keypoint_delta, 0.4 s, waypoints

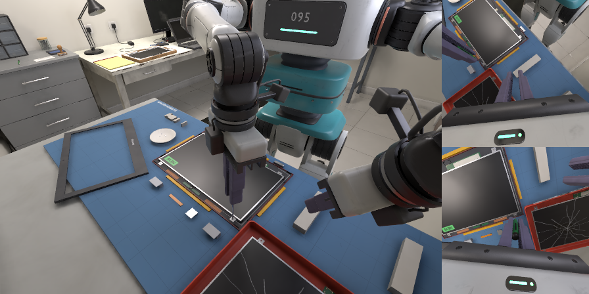R 17 344 294, 0 100 -1, 35 -1 -94, 13. L 167 324 250, -14 87 48, 96 0 28, 16. Base. Camera 443, -1 61 79, 100 2 0

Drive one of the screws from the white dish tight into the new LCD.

R500502499522500488478500516 L500500500 B500500500
